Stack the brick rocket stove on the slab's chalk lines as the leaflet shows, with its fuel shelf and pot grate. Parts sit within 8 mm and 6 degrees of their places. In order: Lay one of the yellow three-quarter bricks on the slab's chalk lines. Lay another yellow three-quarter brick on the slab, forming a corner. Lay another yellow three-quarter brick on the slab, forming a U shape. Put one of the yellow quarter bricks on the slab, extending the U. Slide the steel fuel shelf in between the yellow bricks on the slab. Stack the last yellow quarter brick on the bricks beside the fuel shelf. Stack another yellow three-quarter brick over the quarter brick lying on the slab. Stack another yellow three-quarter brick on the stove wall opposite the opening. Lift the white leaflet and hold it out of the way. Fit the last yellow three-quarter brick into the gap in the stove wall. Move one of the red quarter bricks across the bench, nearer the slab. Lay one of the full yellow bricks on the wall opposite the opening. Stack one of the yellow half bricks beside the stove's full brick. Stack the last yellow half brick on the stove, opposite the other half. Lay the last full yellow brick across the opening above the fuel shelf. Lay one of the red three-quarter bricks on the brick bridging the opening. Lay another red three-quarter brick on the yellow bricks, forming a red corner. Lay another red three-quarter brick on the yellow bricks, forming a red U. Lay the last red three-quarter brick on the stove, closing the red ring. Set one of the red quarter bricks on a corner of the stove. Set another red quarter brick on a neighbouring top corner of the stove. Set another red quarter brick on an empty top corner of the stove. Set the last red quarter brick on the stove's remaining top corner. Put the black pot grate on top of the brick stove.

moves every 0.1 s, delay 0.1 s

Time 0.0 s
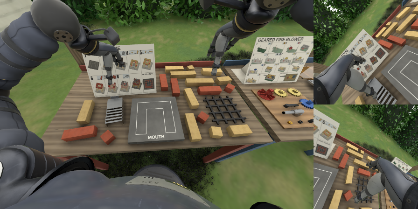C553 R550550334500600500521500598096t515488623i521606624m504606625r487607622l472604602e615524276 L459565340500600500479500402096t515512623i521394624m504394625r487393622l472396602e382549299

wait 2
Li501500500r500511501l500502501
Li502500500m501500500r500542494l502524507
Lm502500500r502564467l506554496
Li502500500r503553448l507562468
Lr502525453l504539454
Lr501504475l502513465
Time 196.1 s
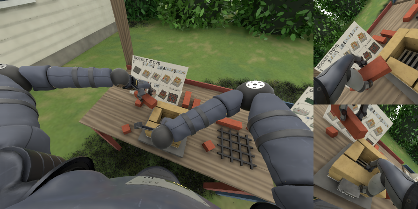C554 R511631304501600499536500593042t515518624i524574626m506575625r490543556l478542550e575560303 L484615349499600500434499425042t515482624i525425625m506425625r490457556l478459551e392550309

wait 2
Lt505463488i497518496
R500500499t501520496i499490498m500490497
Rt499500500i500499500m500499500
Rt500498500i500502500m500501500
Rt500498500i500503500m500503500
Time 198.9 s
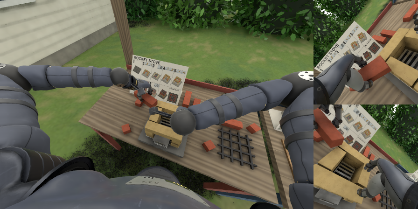C554 R530615310501600499540500592065t515507625i524587626m506587626r490540566l479539560e597547295 L484614349499600500434499425042t515482624i524425626m506425625r490457556l478459551e392550309

R565503510500504500500 L515493484
R566506507500505500500e549499446 L524491476
R567509504500505500500e542500443 L533489468
R566512500500505500500e538503440 L541489460
R566513495500505499500e530507440 L546491455
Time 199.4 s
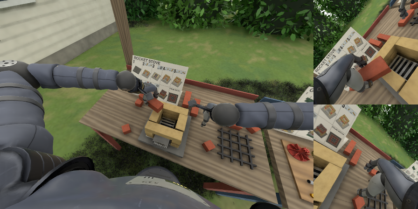C554 R566618316500600499548501588066t515507625i524588626m506587626r490540566l479539560e627545267 L495611339499600500434499425042t514482624i524425626m506425626r490457556l478459551e399549314

R566515491500505499500e524507439 L548494453
R565516488501505500500e518507438 L548497453500499500500
R563515485501505500500e512507440 L547500454
R561516480500505500500 L546504454
R560517477500505500500 L546507455
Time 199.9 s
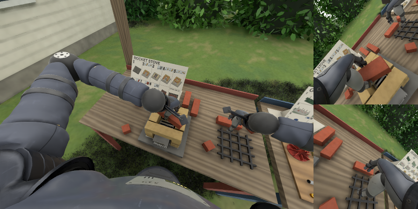C554 R602626311500600499555501583066t515507625i524588626m506587626r490540566l479539560e638549233 L520610314499600500434500425042t514482624i524425626m506425626r490457556l478459551e430551328

R559519474500504499500 L542509458t504464489e568513499
R557518471500504499500 L535510464e556510495
R555518468500505500500 L526508474e541510493
R553518465501505500500 L516505483e526507494
R547517467501504499500 L508502491e514503496
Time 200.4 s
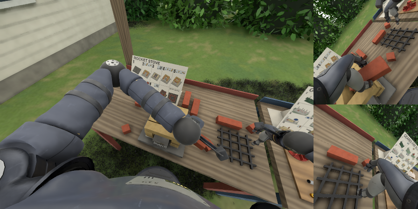C553 R634636296500600499562501578066t515507625i524588626m506587626r490540566l479539560e637553206 L541615294499600500434500425042t515482624i524425626m506425626r490457556l478459551e463558328

R539515471500503499500 L502500496e506500498
R530511477500502500500 Le501498500
R520507484500502500500e498497493
R510503492
R503501497
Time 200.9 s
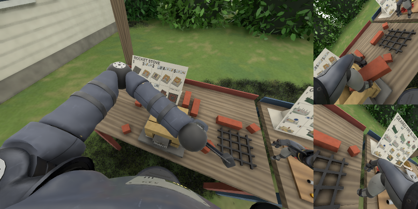C554 R654644281500600499566501575066t515507625i524588626m506587626r490540566l479539560e633553195 L544616291499600500434500425042t515482624i524425626m506425626r490457556l478459551e467559327

hold
hold
L500498500
hold
R499499501
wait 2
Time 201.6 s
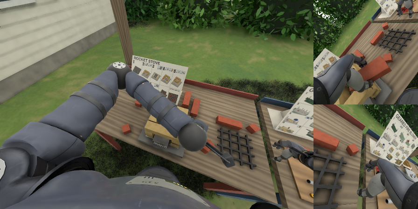C554 R655644281500600499567500575066t515507625i524588626m506587626r490540566l479539560e634552195 L544616291499600500434500425042t515482624i524425626m506425626r490457556l478459551e467559327

hold
B500500504
B500500516
B500500534
R498499502 L498498501 B500500550
R498499503 B500500559
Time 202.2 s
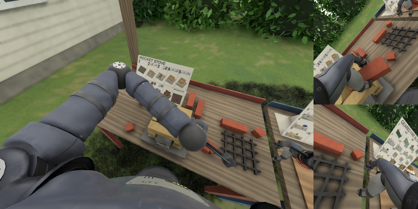C553 R655645281500600499567500574066t515507625i524588626m506587626r490540566l479539560e633552192 L543616291499600500434500425042t515482624i524425626m506425626r490457556l478459551e469559328

B500500564
R499499500 L499498500500499500500 B500500563
B500500557
B500500546
B500500531
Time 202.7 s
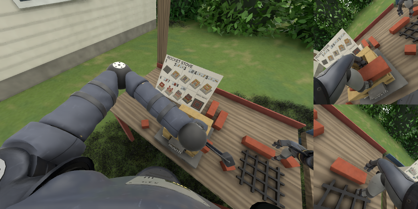C554 R655644281500600499567501574066t515507625i524588626m506587626r490540566l479539560e633552193 L543616291499600500435499424042t515482624i524425626m506425626r490457556l478459551e469559327

R501500498 B500500514
R501500497 L501498498500501500500
hold
hold
hold
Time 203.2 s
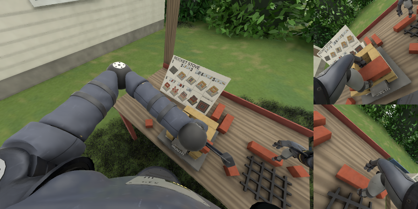C553 R655644281500600499567501574066t515507625i524588626m506587626r490540566l479539560e633552195 L543616291499600500434499425042t515482624i524425626m506425626r490457556l478459551e467559327

hold
hold
hold
hold
hold
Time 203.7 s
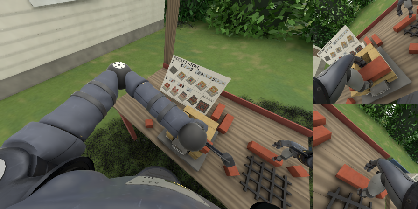C554 R655644281500600499567500575066t515507625i524588626m506587626r490540566l479539560e634552195 L544616291499600500434499425042t515482624i524425626m506425626r490457556l478459551e467559327

hold
hold
R499501503 L498501501
R498503505500499500500 L497503502500499500500
R498506505 L498506502
R498510503 L499507501
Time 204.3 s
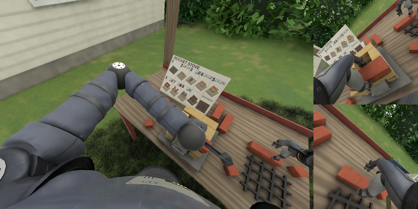C553 R654645282500600499566500575066t515507625i524588626m506587626r490540566l479539560e634552196 L543617292499600500435499424042t515482624i524425626m506425626r490457556l478459551e467560327

R499516501 L500506499
R500519501 L500506499t502472493i499514497m499514495
R500520500 Lt501490499i500505500m500505499
R500518499t500504500i500497500m500496500 L500500500t500501500i500499500m500499500
R500514500t500512500i500490500m500488500 L499500500t500502500i500498500m500498500
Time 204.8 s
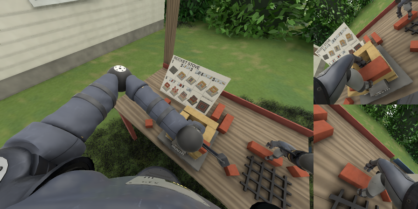C553 R654654283500600499566501575066t515507625i524588626m506587626r490540566l479539560e636553204 L543621292499600500435499424043t515483625i524425626m506425625r490457556l478459551e466562326

R499510500i500490500m500488500 Lt500502500i500496500m500496500
R499506499t500511500i500489500m500487500 Lt500503500i500496500m500496500
R499502500i500492500m500499500 Lt500510499i500490500m500490500r500500503l500501502
R500501500t501514497i499494498m500492497r500500499l500500499 Lt500507500i500494500m500494500r500501503l500502505
Rt503531492i498487497m499484494r500500497l500500497 Lt500504500r500502507l500501504
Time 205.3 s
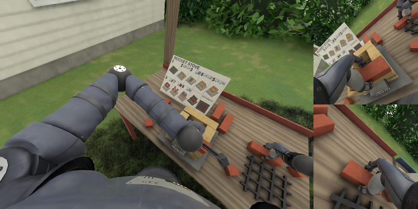C553 R654659283500600499566500575045t514517625i524576626m506576626r490540566l479539560e637553208 L543621292499600500435499424054t515488625i524419626m506419626r490457556l478459551e467562326

Rt505543484i498480494m499478491 Lr500501503
Rt505541485i498480495r500500497 Lt500499500r500500502l501500502
Rt505543483i498477494m499475491r500500497l501501497 Lt500499500r500500502
Ll500500502
R500499500r500500497 L500499500r500500502l500500502
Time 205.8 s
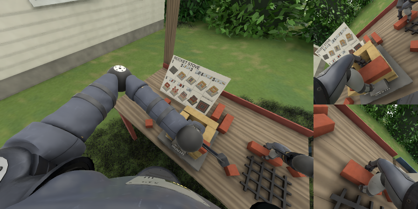C553 R654659283500600499566501575042t515519624i523576625m506576625r490540562l479539556e637553208 L543621292499600500435499424062t515492624i524415626m506415626r490459562l479460556e467562326

R500493500t505543483r500500497l500500498 L500493500r500500502
R499485500 L499485501r500500502
R496472502501498500500r500501497l500500498e497495480 L493477504500502500500l501500501
R492459502500495500500t504542484i499478495m500477492l500501498e494492473 L485472508500506500500t500502500i500498500m500497500r500501501
R482452504500491500500t504541485i499479495 L473472516500510500500r500501501
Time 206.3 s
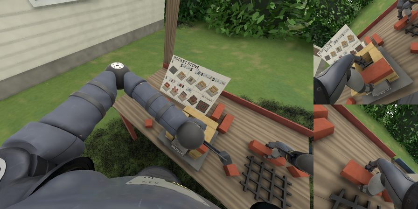C554 R653655283500600499566501575042t515519624i523575625m506575625r490540559l479540553e636552203 L542617292499600500435499424061t515492624i524415626m506415626r490459565l478460558e464559327

R470451506500485500500 L462476524500514500500l500501501
R458456509500479499500t503539486i498480495m499478492r499501499l500501499 L455489530500518499500
R450461512500474500500t503538487 L451503533500520499500
R445465514500471500500t503537487i498481496m499479493r499502499 L451519533500519500500
R443469513500469500500 L455530531500518500500e432506475
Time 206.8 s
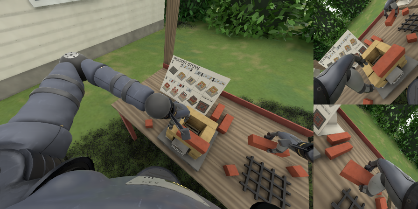C554 R636630287501600499538501593042t515519624i524575625m507575625r490542556l478542551e632549191 L522608306500600500415500447065t515493624i524413626m506412626r490460566l479461560e428552328

R441472513500468501500 L459540528500517500500e446507475
R441473514500468501500t503536488i498482496 L462547526500516500500e460508478
R440474515500468500500 L464550525500515500500
R439476516500467500500t503535489m499480493 L465549525500514500500
R439481515500467501500 L470545521500512500500
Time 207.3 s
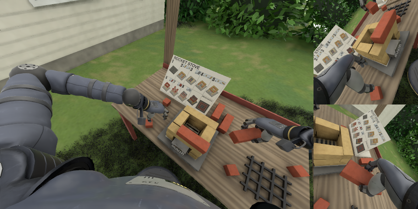C553 R604614295502600500478501598042t515519624i524575625m507575626r490543556l478542551e635549198 L499629322499600500403499475066t515493624i524413626m506412626r490460566l479461560e400555316

R441485514500468501500 L476537517501510500500
R448490512500472501500 L483525511501507500500
R457494510500478501500 L490515507501504500500e503499502
R470497506500485501500 L495507503e503499502
R482499504501490500500
